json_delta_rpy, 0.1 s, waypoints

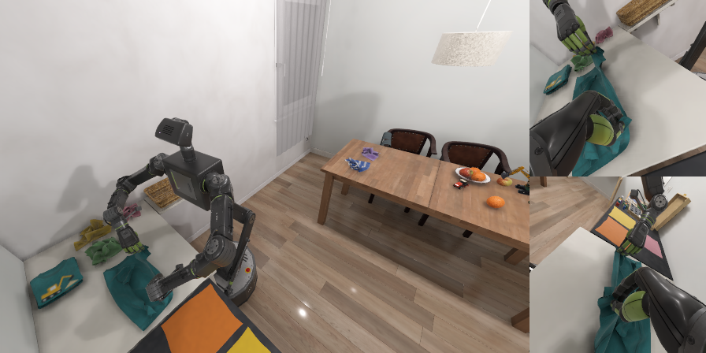R 380 -108 884, -7 3 -100, 27 96 1, 0, tips 16 42 122, 20 56 125, 5 54 124, -12 50 122, -28 52 109. L 419 149 817, -14 0 -99, 8 100 -1, 0, tips 18 -46 120, 21 -61 125, 4 -59 125, -13 -55 121, -28 -56 109. Base. Camera 537 813 1774, -67 -46 -58, -55 84 -4

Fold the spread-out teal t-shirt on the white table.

{"right": {"position": {"x": -0.9, "y": 0.0, "z": -3.4}, "rotation": {"roll": 0.0, "pitch": -0.1, "yaw": 0.0}, "thumb": {"thumb_x": 1.3, "thumb_y": 10.0, "thumb_z": -4.4}, "index": {"index_x": 0.0, "index_y": -9.7, "index_z": -3.4}, "middle": {"middle_x": 0.1, "middle_y": -2.6, "middle_z": -1.3}, "ring": {"ring_x": 0.0, "ring_y": 0.4, "ring_z": 0.0}, "little": {"little_x": 0.2, "little_y": 0.9, "little_z": 0.0}}, "left": {"position": {"x": 0.4, "y": 0.2, "z": -1.0}, "rotation": {"roll": -0.1, "pitch": -0.3, "yaw": -0.1}, "thumb": {"thumb_x": 0.7, "thumb_y": -15.2, "thumb_z": -7.2}, "index": {"index_x": -1.0, "index_y": 15.8, "index_z": -6.0}, "middle": {"middle_x": 0.3, "middle_y": 6.9, "middle_z": -3.1}, "ring": {"ring_x": 0.0, "ring_y": -0.6, "ring_z": 0.0}, "little": {"little_x": 0.1, "little_y": -0.8, "little_z": 0.0}}}
